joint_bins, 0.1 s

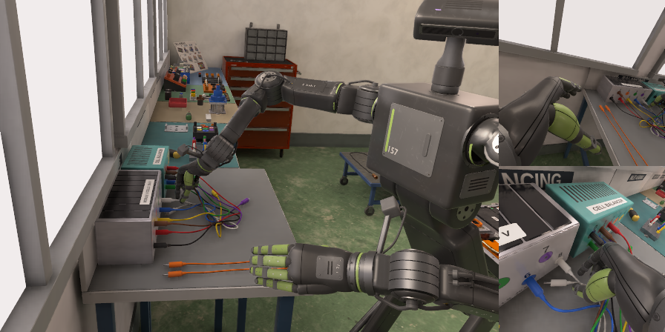R joints 94 54 -122 91 -131 72 -38, 548 -429 43, 30 4 -95, 13 -99 0, 7, tips 15 31 124, 16 62 125, 6 44 74, -10 40 66, -21 39 59. L joints 32 50 -27 99 102 -42 14, 526 161 191, -2 -85 -53, -96 17 -23, 96, tips 15 12 123, 21 -106 124, 4 -106 125, -13 -107 122, -28 -104 102. Torso joints 455. Base. Camera 872 685 602, -42 -83 -36, -90 42 6

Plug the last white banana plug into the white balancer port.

124 126 128 124 127 125 130 18 128 128 128 128 128 128 128 128 128 128 128 128 128 128 128 128 128 128 128 128 128 128 255 128 128 128 128 128 128 128 128 128 128 128 128 128 128 128 128 128 128 128
